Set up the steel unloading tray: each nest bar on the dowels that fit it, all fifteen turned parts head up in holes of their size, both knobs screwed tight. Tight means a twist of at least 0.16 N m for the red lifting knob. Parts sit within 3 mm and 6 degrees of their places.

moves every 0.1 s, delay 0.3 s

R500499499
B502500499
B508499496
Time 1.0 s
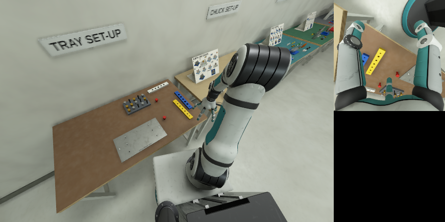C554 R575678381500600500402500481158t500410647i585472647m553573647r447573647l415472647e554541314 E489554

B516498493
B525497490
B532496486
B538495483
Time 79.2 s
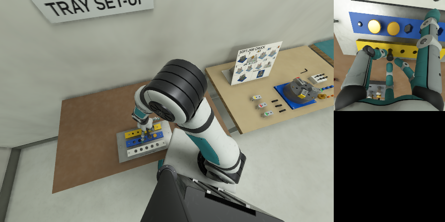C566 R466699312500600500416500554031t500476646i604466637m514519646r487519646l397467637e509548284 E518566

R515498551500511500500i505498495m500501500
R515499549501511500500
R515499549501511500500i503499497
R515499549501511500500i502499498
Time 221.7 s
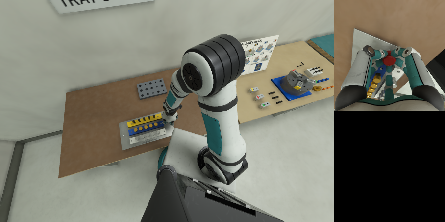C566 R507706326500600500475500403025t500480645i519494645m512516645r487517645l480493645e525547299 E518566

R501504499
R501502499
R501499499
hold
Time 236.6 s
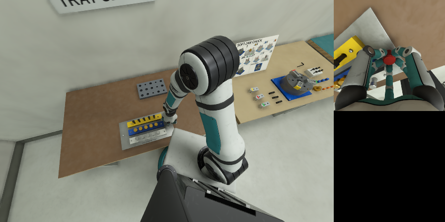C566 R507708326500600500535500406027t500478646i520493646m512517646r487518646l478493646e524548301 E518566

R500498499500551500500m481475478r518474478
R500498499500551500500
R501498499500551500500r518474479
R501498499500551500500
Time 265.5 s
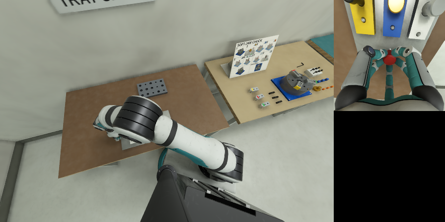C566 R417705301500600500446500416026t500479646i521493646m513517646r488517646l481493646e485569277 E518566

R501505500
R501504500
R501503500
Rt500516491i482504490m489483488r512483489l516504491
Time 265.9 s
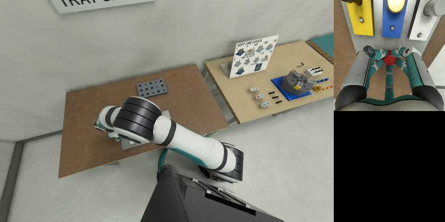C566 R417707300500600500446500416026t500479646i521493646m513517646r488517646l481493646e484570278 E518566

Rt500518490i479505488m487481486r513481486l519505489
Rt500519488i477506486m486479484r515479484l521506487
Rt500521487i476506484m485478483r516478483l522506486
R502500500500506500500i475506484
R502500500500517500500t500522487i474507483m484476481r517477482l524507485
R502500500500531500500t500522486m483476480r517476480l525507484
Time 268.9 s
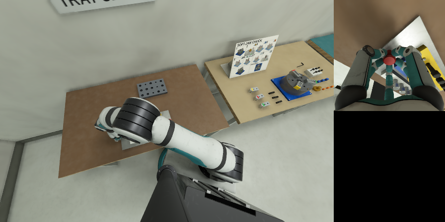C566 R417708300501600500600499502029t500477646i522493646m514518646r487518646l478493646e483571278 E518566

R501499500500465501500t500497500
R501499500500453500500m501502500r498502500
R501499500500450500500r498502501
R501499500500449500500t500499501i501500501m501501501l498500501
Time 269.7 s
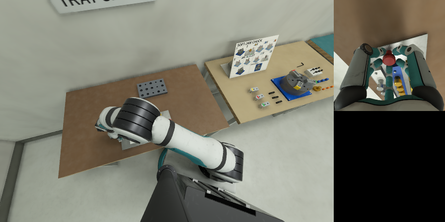C566 R417709300500600500569500573037t500473646i525492646m516521646r484521646l475492646e483571278 E518566

R501499500500449500500
R501499500500449500500
R501499500500449500500
R501499500500449500500
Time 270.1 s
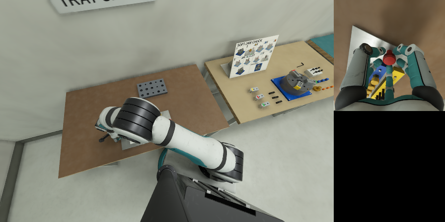C566 R418708300500600500499500600039t500472646i526492646m516522646r484522647l474492646e484570278 E518566

R501499500500449499500
R501499499500449499500
R501499499500449500500
R501499500499449500500
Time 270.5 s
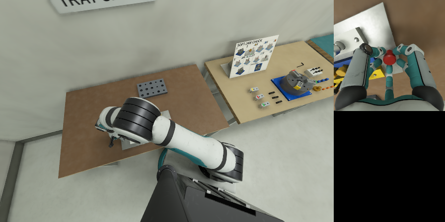C566 R417708300500600500437499578039t500472646i526492646m516522646r484522647l474492646e484570278 E518566

R501499500500449500500
R501499500500449500500
R501499500500449500500
R501499500500449500500
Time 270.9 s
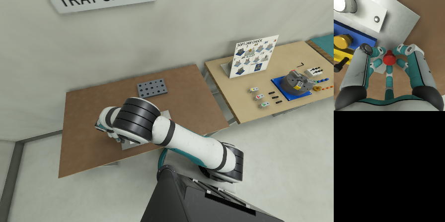C566 R417708300500600500400500502039t500472646i526492646m516522646r484522647l474492646e483571278 E518566

R502499500500449500500
R502499499500449500500
R501499500500449500500
R501498500500449500500
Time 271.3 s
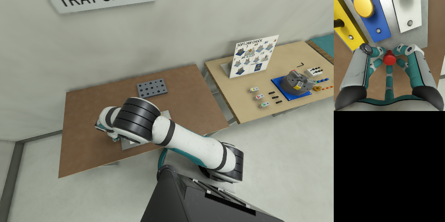C566 R417708300500600500427500432039t500472646i526492646m516522646r484522647l474492646e484570278 E518566

R501498500500449500500
R501499500500449500500
R501499499500449500500
R501499499500449500500
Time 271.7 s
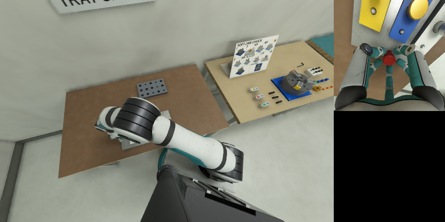C566 R418708300500600500495500400039t500472646i526492646m516522646r484522647l474492646e484570277 E518566

R501499500500452500500t500502500i499500500m499499500r501498500l501500500
R501499500500462500500t500505500i496501500m498496500r503496500l504501500
R502499500500474500500
R502499500500487500500t500505500i496501500m497496500r503496500l504501500
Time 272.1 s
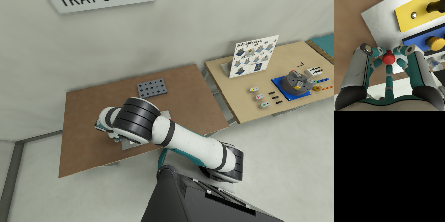C566 R418708300500600500565500424039t500472646i526492646m516522646r484522647l474492646e484570277 E518566

Rt500499500i496501500m497496500r502497500l504501500
Rt500505498i494502497m496495497r504494497l506502497
Rt500515492i482506489m489485489r511484488l518506489
Rt500523487i472509481m483477481r517476480l528510481
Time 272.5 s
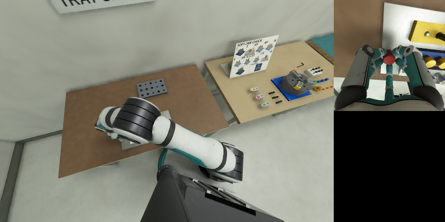C566 R418708300500600500586500449031t500476647i523493646m514519646r487519647l477492646e484570277 E518566

Rt500521488i475508483m485480484r516478483l526509483
R501498500500513500500t500517491i480506488m488484488r512482487l521507487
R501498500500534500500
R501498500500547501500
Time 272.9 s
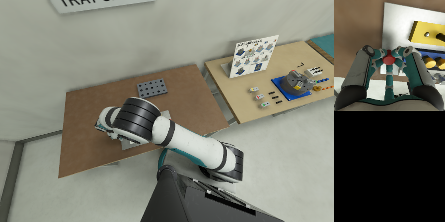C566 R418708300500600500586500449025t500478646i520494645m512516645r489516645l479493645e484570277 E518566

R501498500500551501500t500518490i478507487m487483487r513480486l523507486
R501498500500551500500t500521487i474508482m484479482r516477481l528508481
R501498500500551500500t500523485i471509479m483477480r517474478l530509478
R501498500500551500500
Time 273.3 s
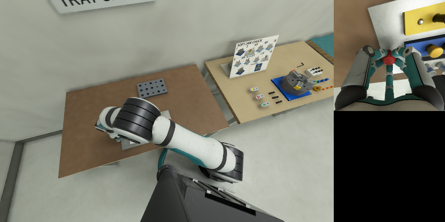C566 R418708300500600500550500413025t500478646i520494645m512516645r489517645l479493645e484570277 E518566

R502498500500551500500t500523486r517474479
R502498500500551500500i472509480l530509479
R502498500500551500500
R502498500500551500500
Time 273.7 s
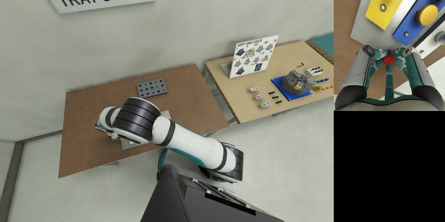C566 R418708300500600500475500403024t500479645i519494645m511516645r489517645l480493645e484570277 E518566

R502498500500552500500
R502498500500552500500
R503498500500551500500
R503498500500551500500
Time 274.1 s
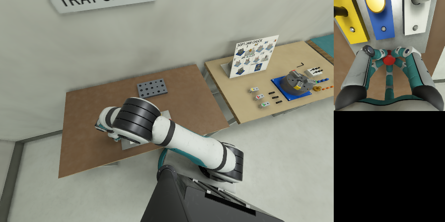C566 R418708300500600500420500440025t500479645i519494645m511516645r489517645l480493645e484570277 E518566

R503498500500551500500
R503498500500551500500
R503498500500551500500
R503498500500551500500
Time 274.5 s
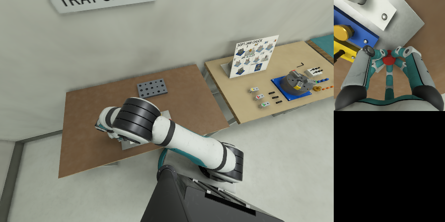C566 R418708300500600500402500522025t500479645i519494645m511516645r489517645l480493645e484570277 E518566

R503498499500551500500
R503498499499551500500
R503498499499551500500
R503498499500552500500i471508480r516473478
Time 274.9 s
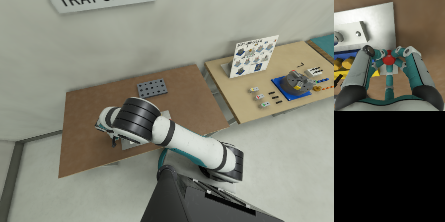C566 R418708300500600501445499584025t500479645i520494645m512516645r489517645l480494645e484570277 E518566

R503498499500552500500
R502498499500551500500
R502498499500551500500
R502498499500551500500
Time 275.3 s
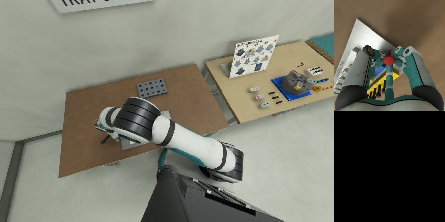C566 R418708300500600500510500600025t500479645i520494645m512516645r489517645l480494645e484570277 E518566

R502498499500551500500t500514493i481505490m489485490r510482489l520506489
R502498499500551500500t500503499i496501499m498497499r502497499l504501499
R502498499500548500500t500499500i501500500m500501500r500501500l499500500
R501499499500540500500
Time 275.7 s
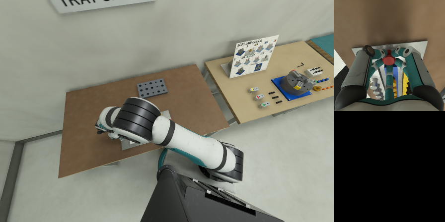C566 R418709300500600500582500557025t500479645i520494645m512516645r489517645l480493645e484570277 E518566

R501499499500527500500t500500499m500501499r499500499l500500499
Rt500500499i500500499r499500499l500500499
R501499499500493500500t500498499i502500499m501502499r498501499l498499499
R501499500500471500500
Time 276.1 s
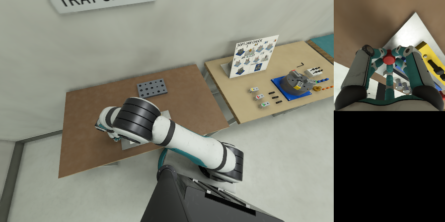C566 R418708300500600500600500496029t500476646i522493646m514517646r488519646l478493646e484570277 E518566

R501499500500455500500r499501500
R501499500500450500500l500500501
R501499500500449500500
R501499500500449500500t500499501i501499501m501501501r498502501l499500501
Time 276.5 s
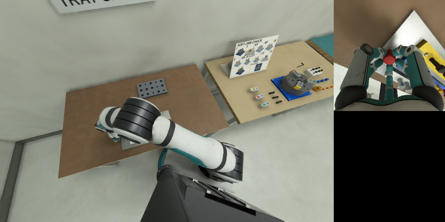C566 R418708300500600500599500510032t500475645i524493645m514519645r487519645l477493645e484570277 E518566

R501499500499449500500
R501499500499449500500i501499501m501502501
R502499500500449500500i501500501r499501501l499499501
R502499500500449500500t500499501i502500501m501502502r499501501l498499501
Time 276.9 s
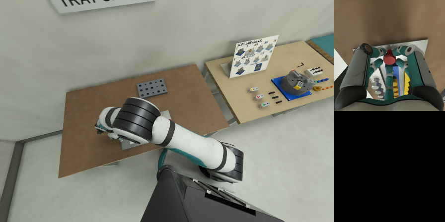C566 R418708300500600501565499576034t500474645i524493645m515520645r486520645l476492646e484570277 E518566

R501499500500449500500m501502501
R501499500500449500500t500499500
R501499500500449500500
R501499500500449500500
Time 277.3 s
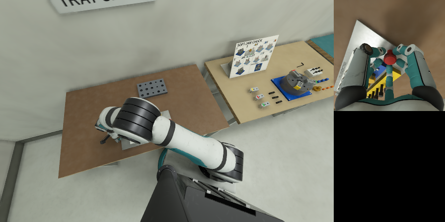C566 R418708300500600500484500599038t500473647i526492646m516522646r484522647l474492647e484570277 E518566

R501499500500449500500
R501499500500449500500
R501499500500449500500
R501499500500449500500
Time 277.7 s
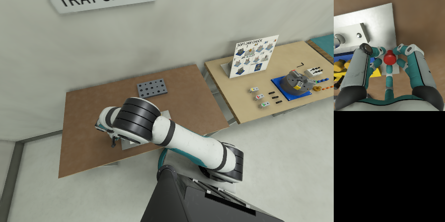C566 R418708300500600500426500567039t500472646i526492647m516523646r484522647l474491647e484570277 E518566

R501499500500449500500
R501499500500449500500
R501499500500449500500
R501499500500449500500
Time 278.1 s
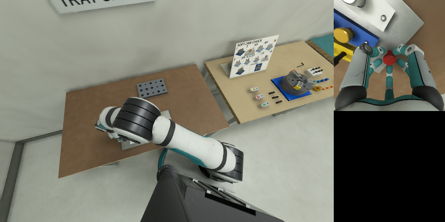C566 R418708300500600500401500487039t500472646i526492647m516523646r484522647l474491647e484570277 E518566

R501499500500449500500
R501499500500449500500
R501499500500449500500
R501499500500449500500
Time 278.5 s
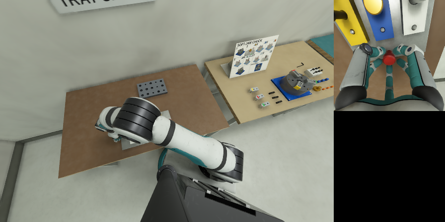C566 R418708300500600500430500428039t500472646i526492647m516523646r484522647l474491647e484570278 E518566

R501499500500449500500
R501499499500449500500
R501500499500449500500
R501500500500450500500t500501500i499500500m500499500r501499500l501500500
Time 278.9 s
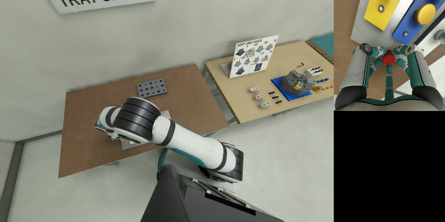C566 R418708300500600500510500400039t500472646i526492647m516523646r484522647l474491647e484570278 E518566

R501499500500459500500t500504500i496501500m498497500r503496500l505502500
R502499500500470500500t500505500i495501500m497496500
R502499500500483500500t500505500i495501500m497496500r503496500l505502500
Rt500502500i495501500m497496500r502497500l504501500
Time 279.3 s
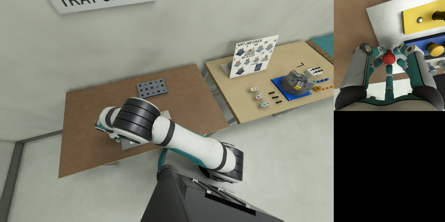C566 R418708300500600500569500428039t500472646i526492647m516523646r484522647l474491647e483571277 E518566

R501499500t500503498i495501498m497497498r503496498l505502497
Rt500512493i483505490m490487491r510486490l518506489
R501499500500501500500t500520488i473509481m484479483r517477481l528509481
R501498500500517501500t500522487i470510478m483476480r518475478l531510478
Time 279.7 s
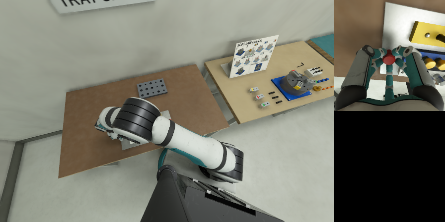C566 R418708300501600500587500451029t500476647i522493647m513518647r487518647l478493647e484571277 E518566

R501498500500538501500t500523487i469509478m483476480r518474478l532510477
R501498500500549500500
R501498500500551500500
R502498500500551500500
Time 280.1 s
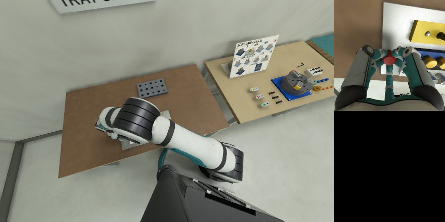C566 R418709300500600500582500442025t500478645i520494646m512516645r489516645l480494646e484571277 E518566

R502498500500552500500
R502498500500552500500
R502498500500551500500
R502498500500551500500
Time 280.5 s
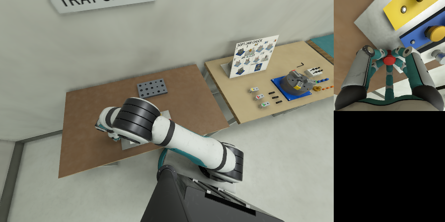C566 R418709300500600500511500401025t500479645i520494646m512516645r489516645l480494646e484571277 E518566

R502498500500551500500
R503498500500551500500i469509477l532508477
R503498500500552500500
R503498500500552500500
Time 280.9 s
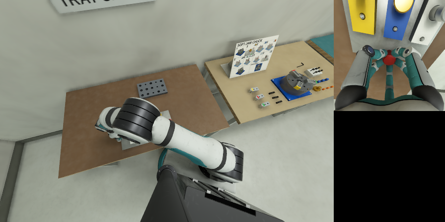C566 R418709300500600500438500421025t500479645i520494646m512516645r489517645l480494646e484571277 E518566

R503498500500551500500
R503498500500551500500
R503498500500552500500
R503498499500552500500
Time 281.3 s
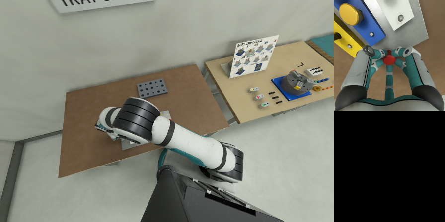C566 R418709300500600500401500487025t500479645i520494646m512516645r489517645l480494646e484571277 E518566

R503498499500551500500
R503498499500551500500
R503498499500551500500
R503498499500551500500
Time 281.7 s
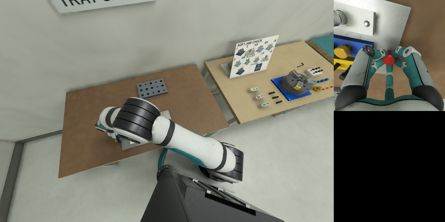C566 R418709300500600500420500560025t500479645i520494646m512516645r489517645l480495646e484571277 E518566

R502498499500552500500
R502498499500552500500
R502498499500551500500
R502498499500551500500
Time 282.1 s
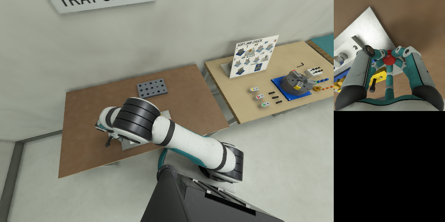C566 R418709300500600500484500599025t500479645i520494646m512516645r489517645l480495646e484571277 E518566

R502498499500551500500
R502498499500551500500
R502498499500552500500t500512494i483505490m491487492r509485491l517504490
R502498499500552500500t500501500i499500500m499500500r500499500l501500500
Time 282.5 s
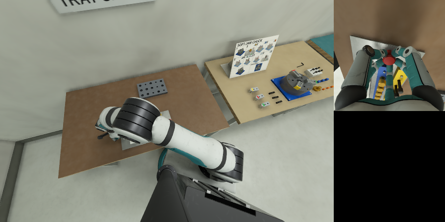C566 R418709300500600500550500587025t500479645i520494646m512516645r489517645l480494646e484571277 E518566

R501498499500547500500t500499500i501500500m500501500r500501500l499500500
R501498499500537500500
R501499500500524500500t500500499m500500499r500500499l500500499
R501499500500508500500t500500499i500500499m500500499r499500499l500500499
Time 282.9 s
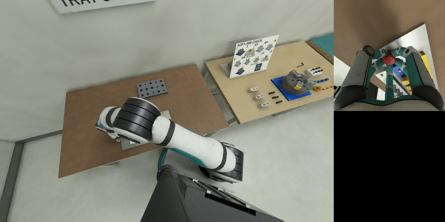C566 R418709300500600500596500527026t500478646i521494646m513517645r489517646l479494646e484571278 E518566

R501499500500489500500t500498499i502500499m501502499r498502499l498499499
R501499500500467500500r498502500l497499500
R501499500500453500500l498499500
R501499500500449500500i502499501m501501501r498502501l498499501
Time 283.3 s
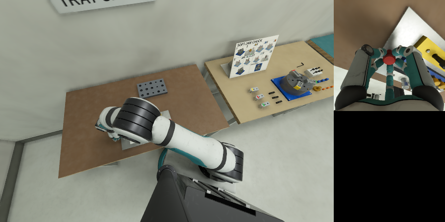C566 R418709300500600500600500490030t500476646i523493646m514518645r488519645l478494646e484571278 E518566

R501499500500449500500t500499501m501502502r498502501l498499501
R501499500500449500500t500498501m502502502r498502501l498499501
R501499500500449500500i501499500m501502501r498501501
R502499500500449500500i501499500l499499500
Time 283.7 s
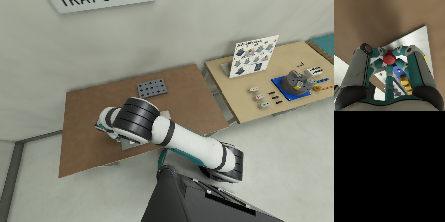C566 R418709300500600500582500557035t500474645i525493646m515520645r486521646l475493646e483571277 E518566

R502499500500449500500
R501499500500449500500
R501499500499449500500
R501499500499449500500
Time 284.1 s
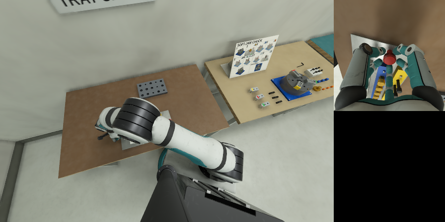C566 R418709300500600500528500596039t500472646i526492646m516522647r484522647l474492646e483571277 E518566

R501499500500450500500
R501499500500449500500
R501499500500449500500
R501499500500449500500
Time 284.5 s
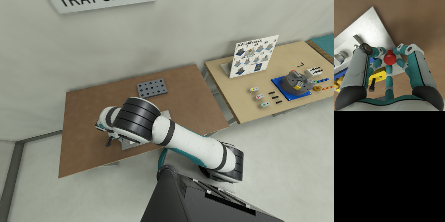C566 R418709300500600500445500584039t500472646i526491646m516522647r484522647l474492646e484571278 E518566

R501499500500449500500
R501499500500449500500
R501499500500449500500
R501499500500449500500
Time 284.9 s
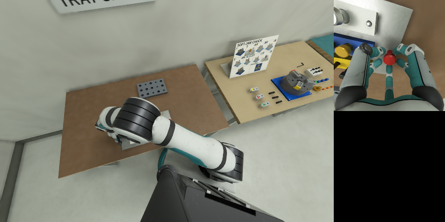C566 R418709300500600500405500532039t500472646i526491646m516522647r484522647l474492646e484571278 E518566

R501499499500449500500
R501500499500449500500
R501499500500449500500
R501499500500449500500
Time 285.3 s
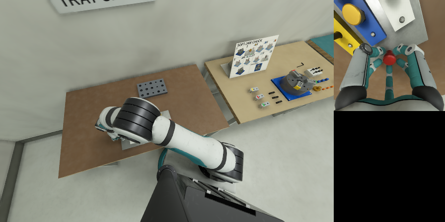C566 R418709300500600500414500448039t500472646i526491646m516522647r484522647l474492646e483571278 E518566

R501499500500449500500
R501499500500449500500
R501499500500449500500
R501499500500449500500
